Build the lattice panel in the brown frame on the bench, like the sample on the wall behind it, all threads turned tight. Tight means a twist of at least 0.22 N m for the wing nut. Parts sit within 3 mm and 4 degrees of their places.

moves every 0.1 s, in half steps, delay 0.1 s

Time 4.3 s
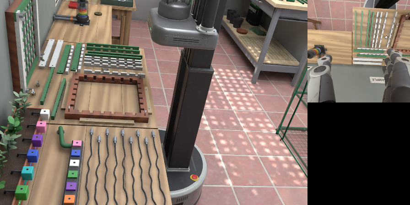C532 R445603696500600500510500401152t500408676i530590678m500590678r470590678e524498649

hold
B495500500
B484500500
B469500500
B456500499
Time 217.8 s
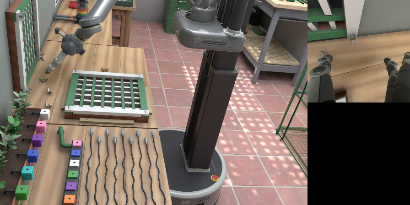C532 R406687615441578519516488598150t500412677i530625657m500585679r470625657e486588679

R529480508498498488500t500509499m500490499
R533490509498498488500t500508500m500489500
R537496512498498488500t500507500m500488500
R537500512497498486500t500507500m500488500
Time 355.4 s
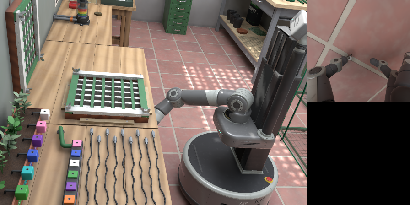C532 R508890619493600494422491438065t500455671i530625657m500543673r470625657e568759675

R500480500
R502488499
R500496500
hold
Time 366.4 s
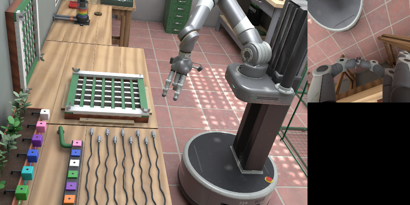C532 R557706615498600496460496409009t500481658i530615665m500513660r470608669e601601698

R500462500e497462499
R500458500e500460500
R500458500e500460500
R500460500e500460500
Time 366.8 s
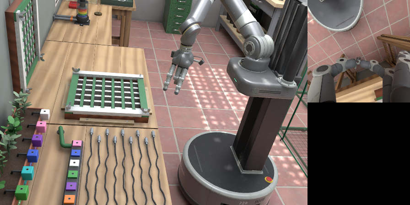C532 R557698615498600496460496409009t500481658i530615665m500513660r470608669e601592698

R500462500e499460498
R500462500e499460498
R502462499e498462501
R500466500e496464500
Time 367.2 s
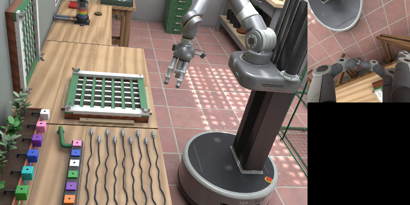C532 R557689615498600496459496409009t500481658i530615665m500513660r470608669e601583698

R500472500e494466500
R500478500e496474500
R500482500e500482500
R500488500t500503498
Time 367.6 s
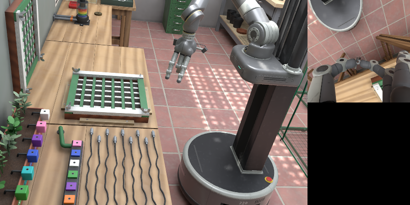C532 R557682615499600496459496409009t500481658i530615665m500513660r470608669e600576698

hold
hold
hold
R481500496
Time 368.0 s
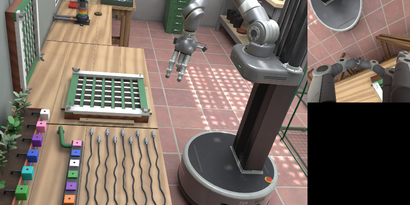C532 R557681615498600496460496409009t500481658i530615665m500513660r470608669e600575698

R457500495
R424500491
R396498487e441522465
R382500483e435528461
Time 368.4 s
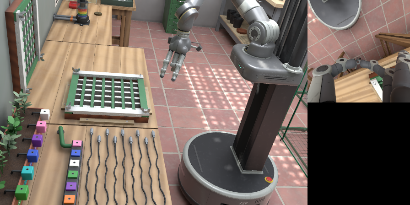C532 R548681613499600496460496409009t500481658i530615665m500513660r470608669e595576695

R376502486e435528454
R379510487e436534452
R387520486501500502500e441538452
R415522490e455532462
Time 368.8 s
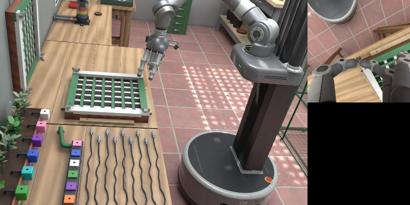C532 R521682610500600496459497409009t500481658i530615665m500513660r470608669e581583685

R448516494e474520476
R476506499e490508491
Re497502499
hold
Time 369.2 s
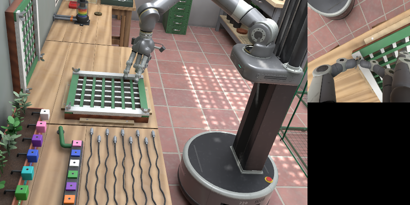C532 R508686608500600497460497409009t500481658i530615665m500513660r470608669e573588679

hold
R500504500
R500508500
R503510501
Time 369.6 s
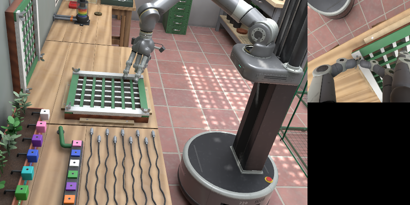C532 R507686608499600497460496409009t500481658i530615665m500513660r470608669e573588679

R503510501
R500510500
R500508500
R500508500
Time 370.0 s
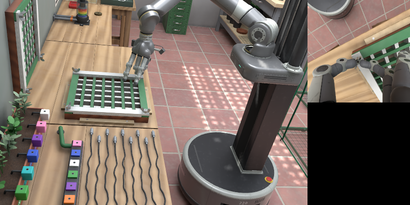C532 R508689608499600497460497409009t500481658i530615665m500513660r470608669e573589679

R500508500
hold
hold
R500500500t500502499m500498499
R501494502t500500501m500499500
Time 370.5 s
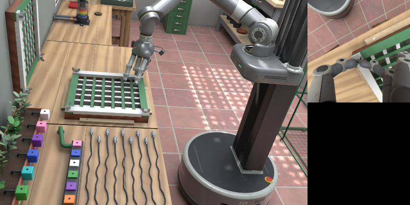C532 R508690609499600497460496409009t500481658i530615665m500513660r470608669e573589679

R501488502t500498500m500502500
R500480500t500496500m500503500
R500478500t500492500i500503497m500510500r500505497
R499482498t500485501i500506495m500517500r500511493
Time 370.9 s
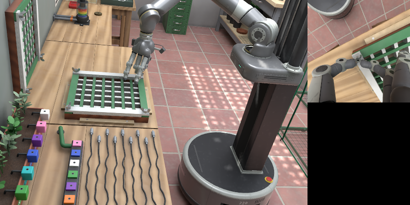C532 R508687609499600497460496409013t500479658i530615665m500515660r470608669e573588679

R499490481498500501500t500483505m500523508r500512491e496502495
R500496466t500482511i500509492m500521513r500510492e489510489
R502506467498500501500t500487511i500508493r500505495
R505510474498498501500i500505496r500506495
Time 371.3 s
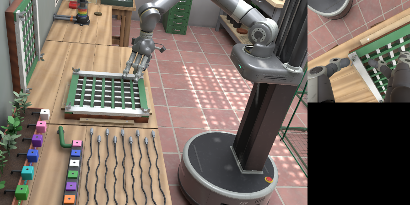C532 R508685604498600496459495409055t500461665i530618662m500540670r470618663e573588678

R510508466500492500500i500505496
R509504451500488500500t500498501i500504496r500503497
R488502451500486500500t500500499r500503497
R465500466500484500500i500503497
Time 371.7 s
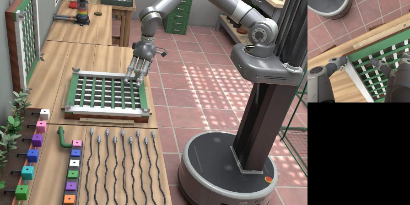C532 R509687595498600495466495406066t500453671i530622659m500543673r470622659e570589674

R454500492500484500500t500504498
R455500517499484503500e490518495
R473500541499486503500e503512520
R497502555500486500500e516500535
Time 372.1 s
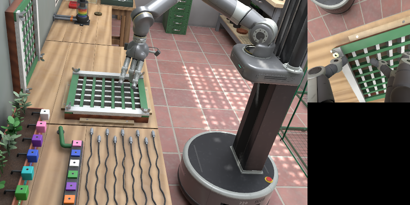C532 R500687595499600495477495403062t500457669i530622659m500543673r470624657e566592668

R527500547500484500500t500498501e525488542
R547500533500484500500t500497501e529484542
R558500506500486500500t500496501e522486530
R556502478500486500500t500496501
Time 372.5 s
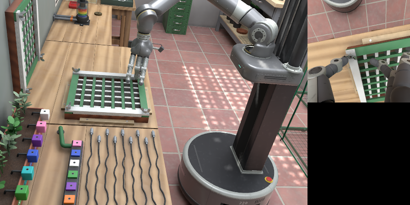C532 R507687604499600495489495401062t500457670i530622659m500543673r470624657e571590676

R537500456500486500500
R513500446499486498500
R485500450499486498500t500502500
R463500465500484500500t500504499
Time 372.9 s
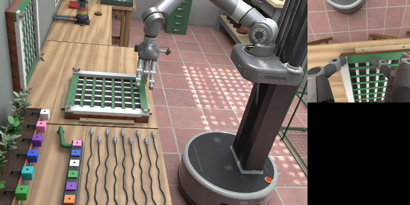C532 R513687595500600495500495400068t500452671i530622659m500543673r470624657e571588675

R453500495500484500500t500505499e482516477
R456500524500486500500t500505499e490518495
R475502546500486500500
R498502556501484502500
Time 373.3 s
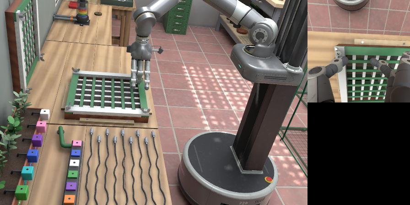C532 R504687595501600495512495401061t500458669i530622659m500543673r470624657e567591669

R528500549501484502500t500498501
R549500533500486500500t500496501
R558500506499486498500e523490532
R556500478499486498500t500496501e509496513
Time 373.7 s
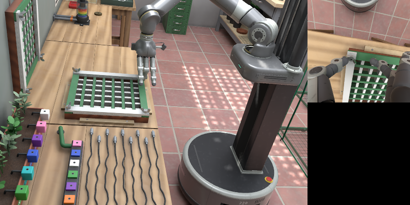C532 R511687604501600495524495403062t500457670i530622659m500543673r470624657e572589677

R535500457500486500500e493498488
R510500447500486500500t500501500e481504469
R482502453499486498500
R461500470500484500500t500504499
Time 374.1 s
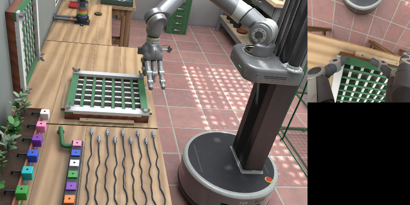C532 R517687595502600495534495406067t500453671i530622659m500543673r470624657e571588676

R452500499500484500500t500504499
R457500527500484500500
R476500550500484500500
R501502558500486500500e520500541
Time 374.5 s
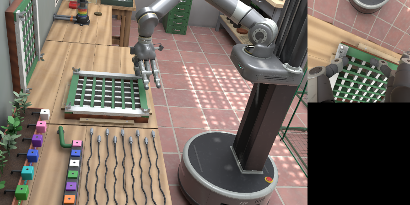C532 R508687597503600496546495411061t500459669i530622659m500543673r470624657e568590671

R531502548498486501500
R550500530500486500500t500497501
R558500501500486500500t500497501
R553500475500486500500
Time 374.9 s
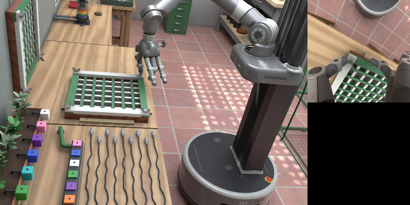C532 R515687605503600496556495417063t500456670i530622659m500543673r470624657e573588679

R531500458502486499500e490500485
R504500449499486498500
R477500457499484498500t500503500
R456500476500484500500
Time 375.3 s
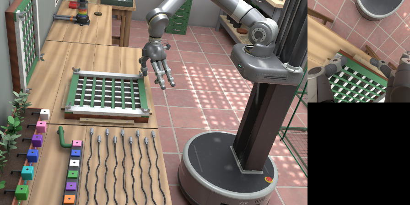C532 R520687597504600496564495424065t500455670i530622659m500543673r470624657e572588677

R451500506500484500500t500502499
R457502534500484500500
R480500553500486500500e512504525
R505500558500486500500t500497500e523500543
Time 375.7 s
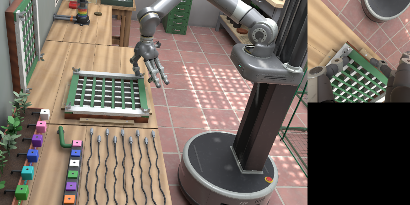C532 R511687599504600497573495432060t500460669i530622659m500543673r470624657e569589673

R533500547500486500500t500496501
R552500529500486500500t500496501
R556500500500486500500
R548500475500486500500
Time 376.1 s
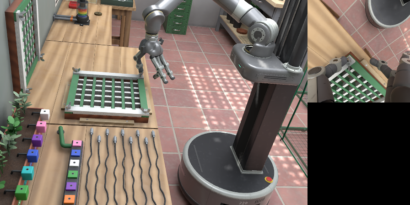C532 R519687608504600497581495441065t500455670i530622659m500543673r470624657e575587681

R521502460500486500500t500502500
R496500456499486498500e478510472
R491500471499490498500t500504499e481512479
R496500489500496500500
